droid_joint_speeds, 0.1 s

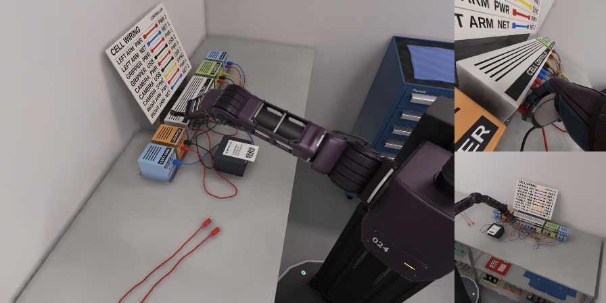R joints 124 69 122 59 -20 24 -88, 65 -760 54, 9 -14 -99, -83 -56 1, 6, tips 11 28 104, 19 47 105, 5 47 106, -9 36 47, -18 35 43. Torso joints 684. Base. Camera 548 -49 831, -46 -50 -73, -74 68 0

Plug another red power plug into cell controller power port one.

[-0.07, 0.05, 0.12, -0.17, -0.03, 0.12, -0.01, 1.00, 0.000, 0.000, 0.000, 0.000, 0.000, 0.000, 0.000, 0.000, 0.000, 0.000, 0.000, 0.000, 0.000, 0.000, 0.000, 0.000, -0.001, 0.000, -0.01]
